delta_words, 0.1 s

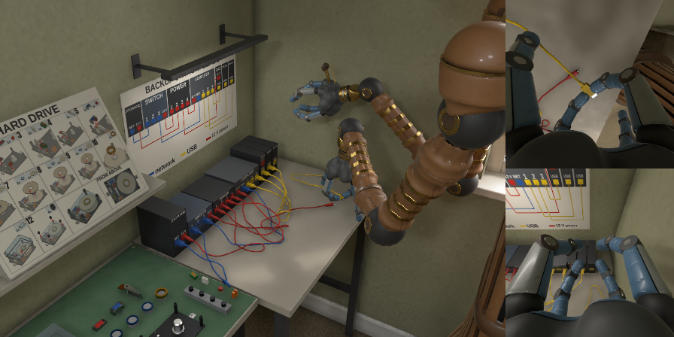R 168 679 1706, -79 36 49, 59 66 46, 43, tips 0 -32 179, 31 0 179, 0 31 179, -32 0 178. L 313 964 1495, -2 100 7, 91 -1 41, 10, tips 0 15 161, 117 0 176, 0 -15 161, -115 0 177. Base. Camera 1011, 0 49 87, 100 0 0

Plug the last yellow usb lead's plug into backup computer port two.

R right 0 close 1t500499500i500500500m500500500r500500500 L left 20 up 11 near 8 cw 16 close 10t500487491i499500500m500519485r500500500 B500500500
